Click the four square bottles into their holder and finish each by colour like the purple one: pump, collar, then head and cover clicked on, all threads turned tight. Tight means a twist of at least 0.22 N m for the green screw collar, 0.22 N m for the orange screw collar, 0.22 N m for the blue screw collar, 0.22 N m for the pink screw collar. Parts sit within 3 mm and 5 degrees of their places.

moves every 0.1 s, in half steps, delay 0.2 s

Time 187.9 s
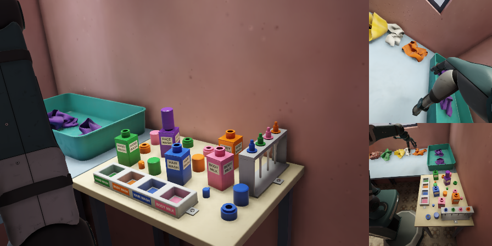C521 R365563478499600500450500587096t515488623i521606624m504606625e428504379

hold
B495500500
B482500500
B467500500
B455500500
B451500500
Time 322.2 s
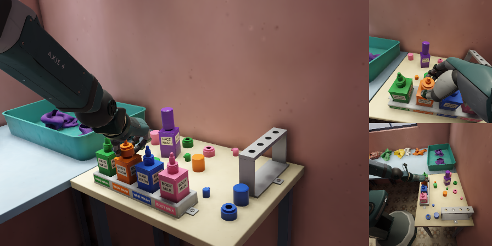C521 R456589447466584543579501561030t514524624i524568626m506569624e433496335

R498500503492488490500t501504500i500498500m500499500
R495498508474462471500t500499500i500501500m500501500
R492496512458434451500t499497500i500503500m500503500
R490496512460416441500t499496500i500504500m500504500
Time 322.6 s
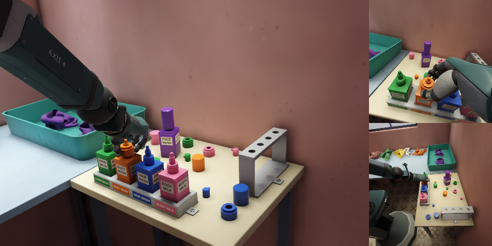C521 R456589447469588536574499567031t515523625i525569626m506569624e433496336

R488496507471410438500
R487498501483408434500i500503500m500501500
R486500500494408432500i499501500
R487504494508412429500t501500500m500500501
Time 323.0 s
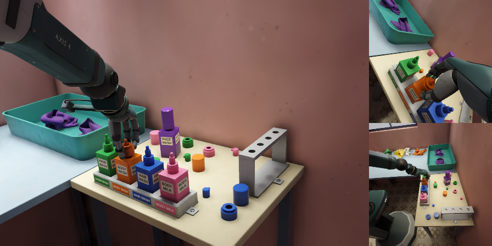C521 R456589447503600500519499598038t514519625i525573626m506573624e434497341

R488504492517422430500
R493502493513452454500m501501501
hold
R499502502501498498500
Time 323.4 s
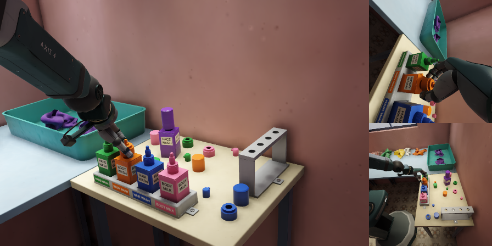C521 R455589447544588518463499593039t515519625i524574626m506573625e432496338

hold
hold
R500500500499502502500t500506500i500493500m500495500
R502500501497504505500
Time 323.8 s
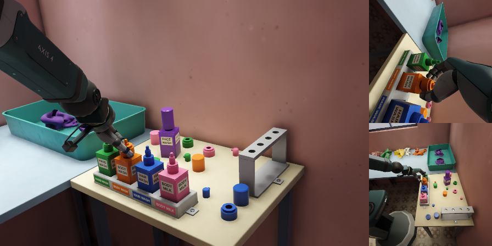C521 R455589447549584524456500590039t515519625i524574626m507574625e432496337

R503498502494514513500t500506500i500493500m500494500
R505498503491526525500t500503499i500497499m500499499
R507498504488548545500t501508498i500496499m499497499
R508496505490570560500t502513497i499494498m499495498
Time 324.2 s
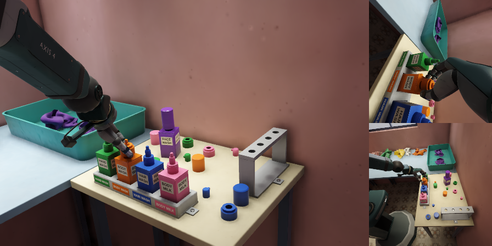C521 R455589447544588518463500593032t515522625i524568626m507570626e432496338

R511496505496582564500t503515496i499493498m499494498
R512498500505586563500m500494498
R512500496518586561500i499492498
R510502492527586558500t502512498i499493498
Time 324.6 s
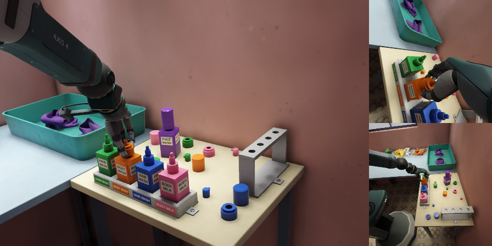C521 R456589448511599500507499600029t514524624i524568626m506569625e434497342

R507504490540582557500t502514497i498492498
R508506488546572554500t503514497
R504504491532544532500
R500502496511514512500
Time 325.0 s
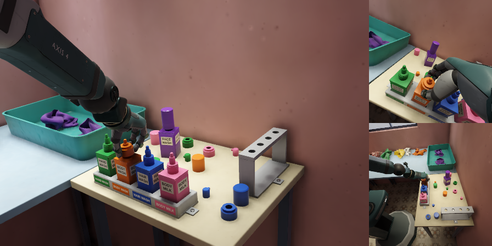C521 R456590447473593525566499575029t514524624i524568626m506569624e434496338

hold
hold
R499500502498496496500t502511498i499494499m500496500
R497498505491488492500t501504500i500498500m500499500
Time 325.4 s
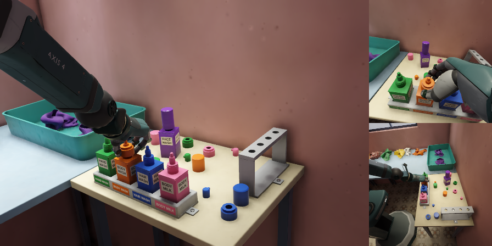C521 R456590447466584543579501561029t514524624i524568626m506569624e433496336

R495498508474462471500t500499500i500501500m500501500
R492496512458432451500t500497500i500503500m500503500
R490496512460416441500t499496499i500504499m500504500
R488496507471410438500
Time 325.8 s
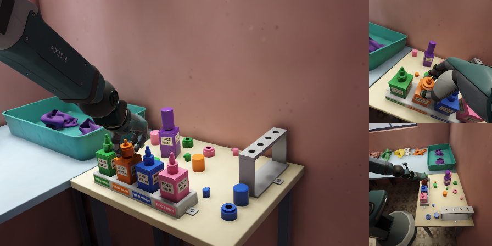C521 R456590447474594524565499576032t515522625i524570626m506570624e433496337

R487498501485408435500t500499500i500503500m500501500
R486500500496408433500
R487504494509412427500m500500501
R488504492517422430500m500501501
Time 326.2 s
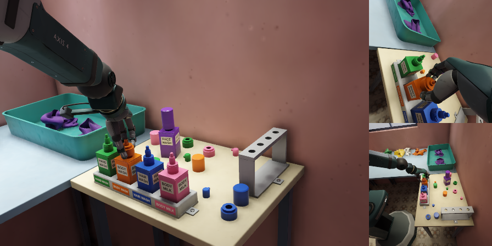C521 R456589447510600500510499599039t514519624i524573625m506573624e434497342

R493502493512454455500
R497502498504484483500
hold
R500500500500500500500
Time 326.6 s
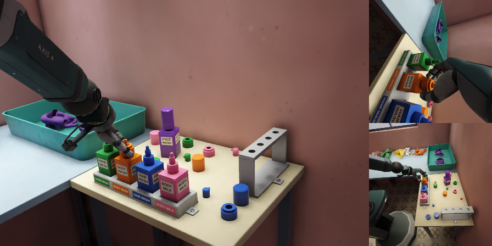C521 R455589447548584523458500591039t515520624i524574626m506574625e432496337

hold
Rt501505500i500494500m500495500
R500500500499502502500
R500500500498504506500t500505500i500493499m500495500
R502500501494514513500t500501500i499498499m501500500
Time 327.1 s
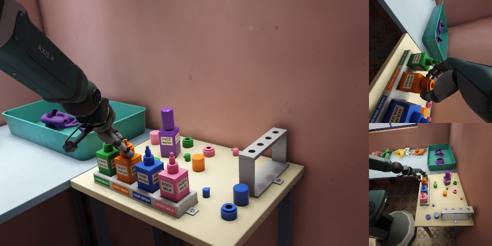C521 R455589447549584524456500590034t515522624i524571626m506571625e432496337

R504498505491526525500t501506499i499497499m500498499
R507496507488548545500t501511498i499495499m500496499
R510496507490570560500t502514497i499493499m500494498
R512498503496582564500
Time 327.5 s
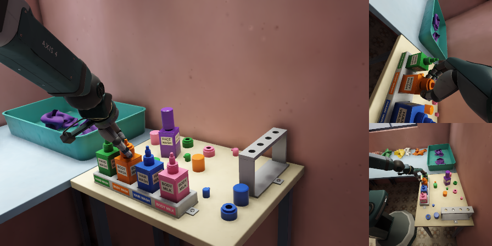C521 R455589447538591513471499596031t514523624i524569625m506570625e432496338

R512500500505586563500t502513497i499492498m500493498
R509500497516586560500
R510504492527586558500
R508504488540582557500t503513497
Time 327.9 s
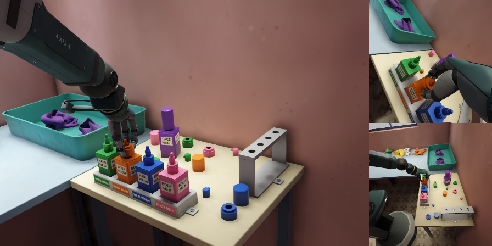C521 R456589448494600502532500595029t514524624i524568626m507569624e434497342

R506506487546572554500
R504504491532542532500
R501502498511514512500
R499502502
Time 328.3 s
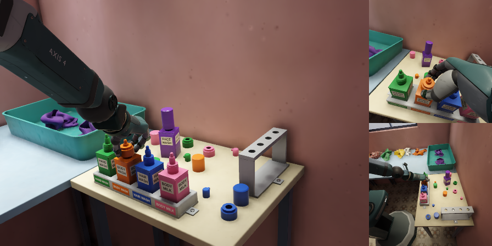C521 R456590447467585540577500563029t514524624i524568625m507569624e433496336

hold
Rt502510498i499495499m499495499
R500500500497496498500t501503500i500498500m500498500
R498500503491488492500t500499500i500501500m500501500
R495498508474462471500t500497500i500503500m500503500
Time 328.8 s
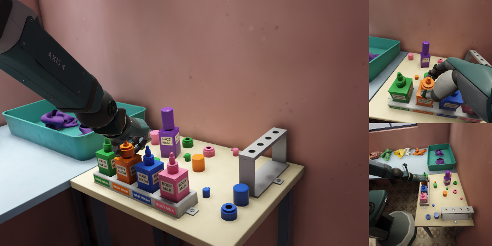C521 R456590447466584543579500561030t515524624i524568625m507569624e433496336

R492496512459434450500t499497500i500504500m500504500
R491496511460416441500
R490496508471410438500i500502500m501500500
R489498502485408435500i500502500m500500501
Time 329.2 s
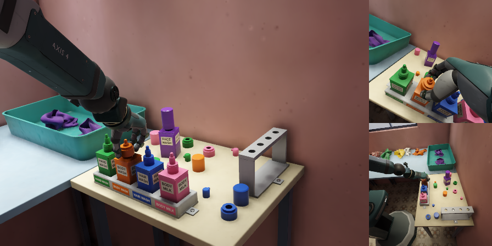C521 R456590447478596518559499581036t515521624i524571626m506572625e434496339

R487500499496408433500t501500500
R487504494508412429500
R488504492517422430500
R493502493513454454500
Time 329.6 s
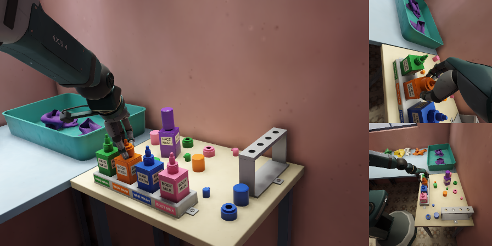C521 R456590447522597503493499600039t514520625i524573626m507573625e433497341

R497500498505484484500m500501500
hold
hold
Rt500506500i500493500m500494500
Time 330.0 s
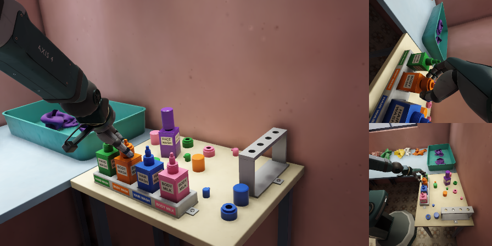C521 R455589447549584524457500590039t515520625i524574626m507573626e432496337

R500500500499502502500m500494500
R502500501497504505500t500506500i500493500m500494500
R502500501496508509500t500503499i499497499m500499499
R503498502493520519500t501507498i499496498m500498498
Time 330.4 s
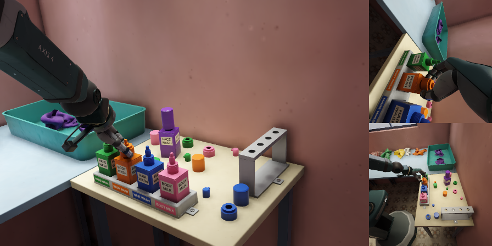C521 R455590447549584523457500590033t515522625i524570626m507570626e432496337

R505498503489532531500t501511497i499495498m500496498
R507498507490552546500
R508496505492570557500t502510498
R511498502499580561500
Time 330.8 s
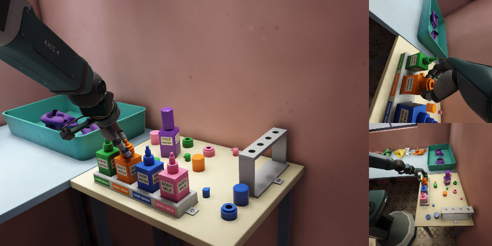C521 R455590447535593509476499597031t514523624i524569625m507569625e433496339

R510498499510582559500
R510500495518582557500
R510502492526580555500
R508504491538576555500
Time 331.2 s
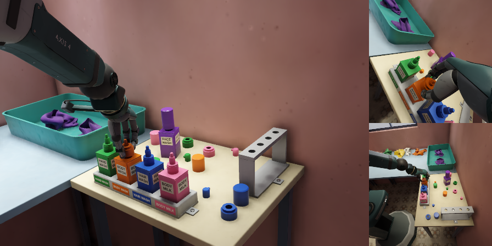C521 R456590448493600504535499594030t514524624i524568625m507570625e434497342

R508506488544568550500
R504504491530540531500
R502502497511514512500
hold
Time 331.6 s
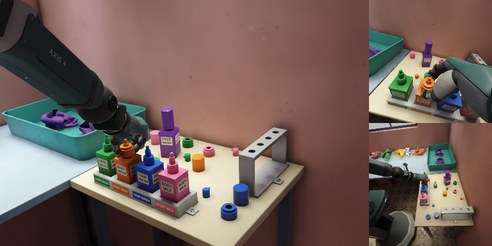C521 R456590447467585541577500563030t514524624i524568625m507570625e433496336

hold
R499500502497496498500t502507499i499496499m499497499
R498500503489488491500t501502500i500499500m500499500
R496498507474464474500t500499500i500501500m500501500
